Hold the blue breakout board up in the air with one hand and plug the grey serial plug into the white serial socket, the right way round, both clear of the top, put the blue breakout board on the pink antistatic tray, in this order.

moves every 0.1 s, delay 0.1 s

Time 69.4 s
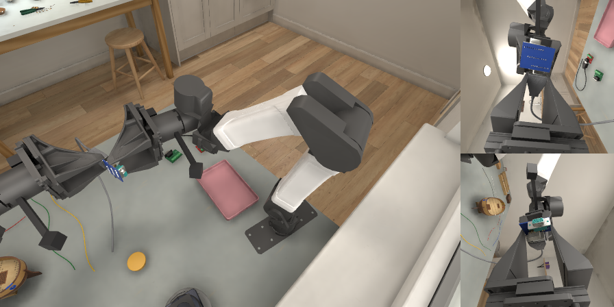C552 R445594320419493442511401497044 L438597328572504569483598512030

R511499484502492501500 L481492515504490501500
R510499487 L483493513504492500500
R505499494501497500500 L491494507503496500500
R500498500501500500500 L498496500502500500500
R499498501500501501500 L499496499502501500500
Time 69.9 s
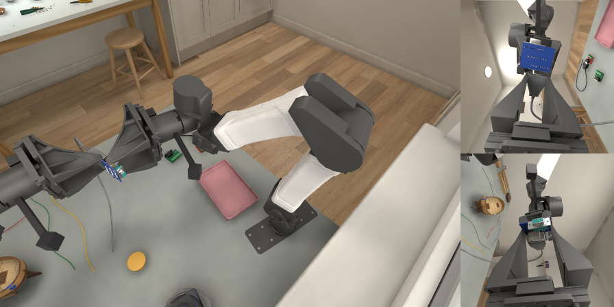C552 R445594319419493442511401496044 L437597328573504569483598512030

L499496500
R500498499
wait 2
L499498500501500500514
R500499500
hold
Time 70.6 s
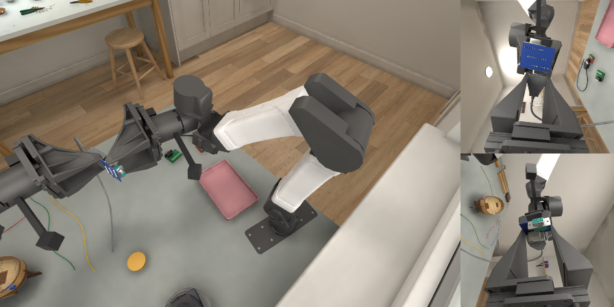C552 R444594320419493442511401496044 L437597328573503568484598513034

hold
L497497498
L492497494
L487497489
L481498486500498500500
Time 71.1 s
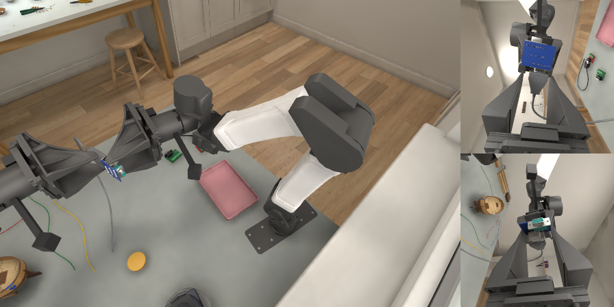C552 R444594320418493443511401496044 L436596327573503568483598514044

L480499486
L486500490
hold
L498501497500500500500
hold
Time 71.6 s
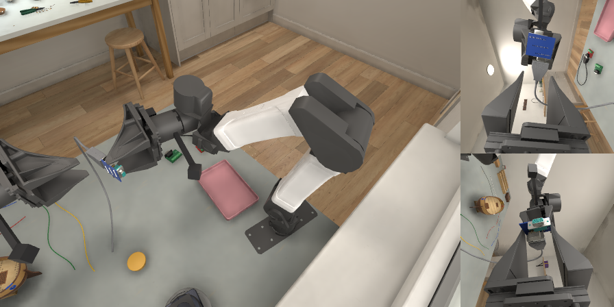C552 R444594320419493442511401496044 L430595323572502570483598514044

hold
R501501501504503494500 L486501497500497500500
R503504502508506488500 L472501496500494500500
R507505503511508485500 L465500499500491500500
R512506504513508484500 L468499502500491500500
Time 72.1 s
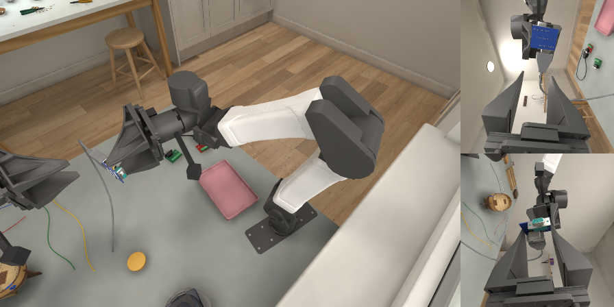C552 R445596320416504446501400491044 L424595323568502573483598513044

R516511507513509484500 L479500502499494500500
R520515508513509484500
R524519510512509484500 L496499500500499500500
R527521510512509483500
R529523512512509483500
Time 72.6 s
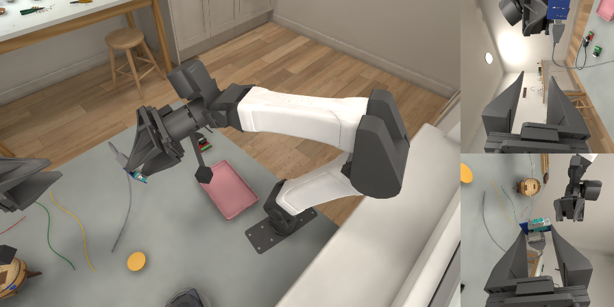C552 R454605324415538463470408474044 L418596323563503578482598511044

R530525513513508483500
R532527515513508484500
R533528515512509484500
R535528515512509484500
R536531514512509483500
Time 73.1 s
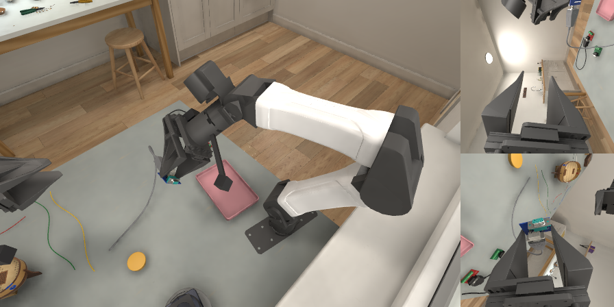C552 R466616330424562481446423465044 L418596323563503578482598511044

R536533514512509482500
R535535514512509482500
R534535514512509482500
R532536513511509482500
R530535512511509482500
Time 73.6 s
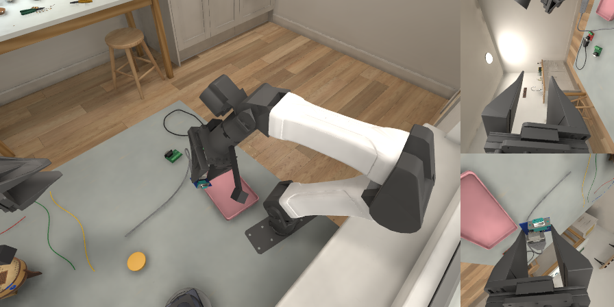C552 R481631336442582503424447462044 L418596323563503578482598511044

R529534511512509482500
R526533509512509482500
R523532509511509482500
R518529508511509483500
R514526506510508484500
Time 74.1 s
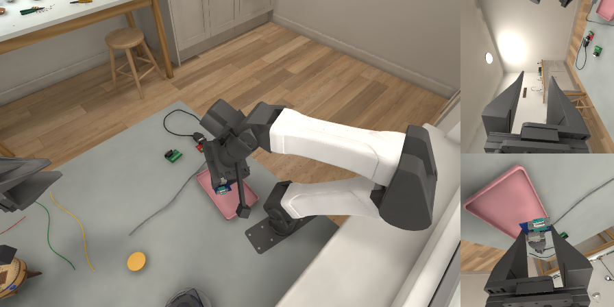C552 R493646341471592526408479468044 L418596323563503578482598511044

R510522504510507486500
R507518503509506488500
R504511502506504492500
hold
hold
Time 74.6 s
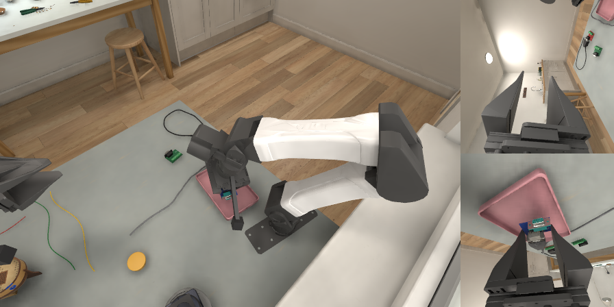C552 R496653342488592537404498474044 L418596323563503578482598511044

hold
R504506501499503500500
R507510502497505500500
R507512502497505500500
R505511502498504501500
R502511502499502501500
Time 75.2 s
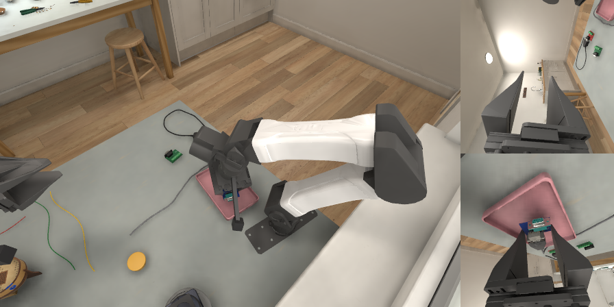C552 R498656342490593535402498478044 L418596323563503578482598511044

R501511501
R500510501
R501508501
hold
hold
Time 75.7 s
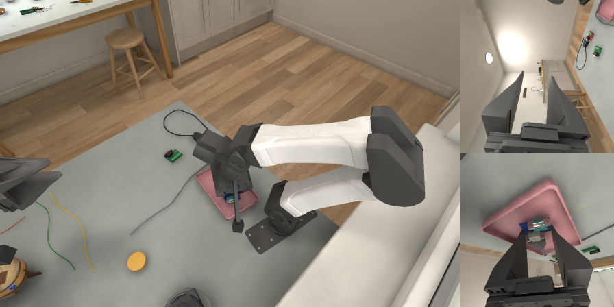C552 R498660343490593535402497480044 L418596323563503578482598511044

hold
R501502500499500500512
R500501500
R501501500
hold
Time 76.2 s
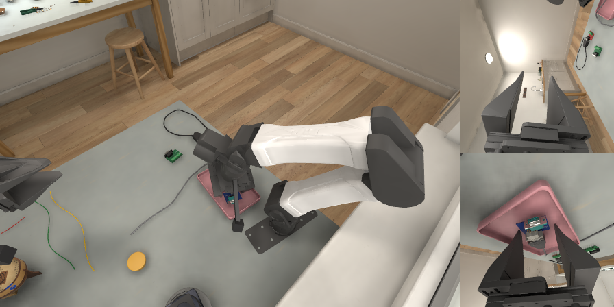C552 R498660343489593534402496480056 L418596323563503578482598511044

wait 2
R501501500500500499500
hold
R501501500
hold
R501495500
R501485501
R502474504
R502465509
R505463518
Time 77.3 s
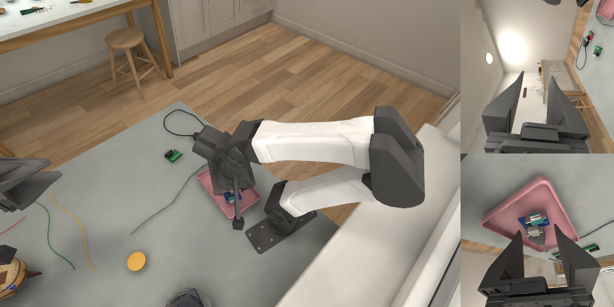C552 R499656343490594534402497480056 L418596323563503578482598511044

R509463528
R512466535
R513468539
R512472538
R511476534
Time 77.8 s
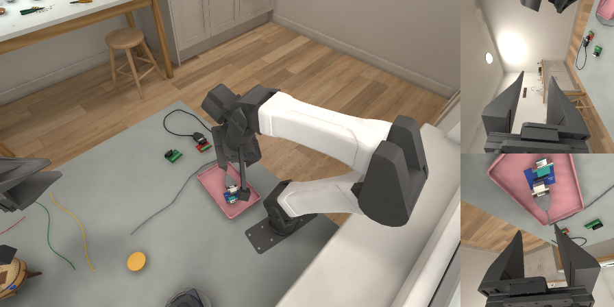C552 R502641355490593535402497480056 L418596323563503578482598511044

R508483524
R505490514
hold
hold
hold
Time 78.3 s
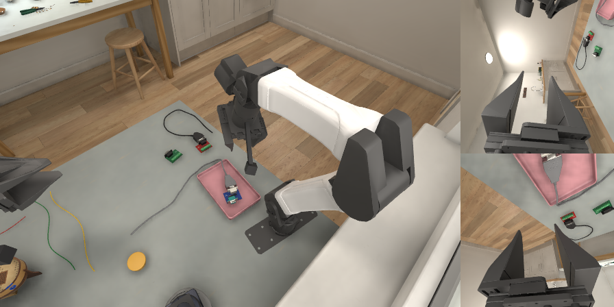C552 R505634364490593535402497480056 L418596323563503578482598511044

hold
hold
hold
hold
hold
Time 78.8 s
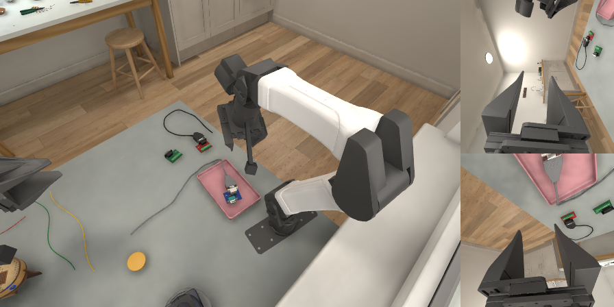C552 R505634364490593535402497480056 L418596323563503578482598511044

hold
hold
hold
hold
hold
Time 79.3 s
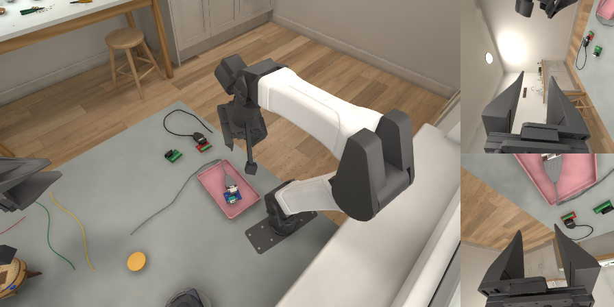C552 R505634364490593535402497480056 L418596323563503578482598511044

done
